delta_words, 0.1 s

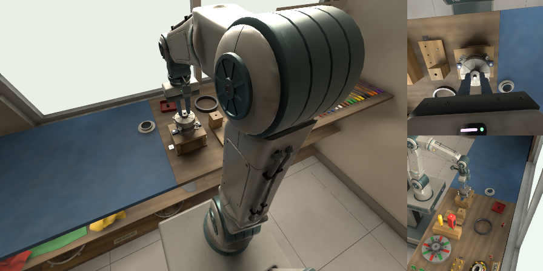R -73 390 448, 1 100 0, -91 1 -41, 20. Camera 576, 0 76 65, 100 0 0

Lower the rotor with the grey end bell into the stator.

R down 1 tipaway 0
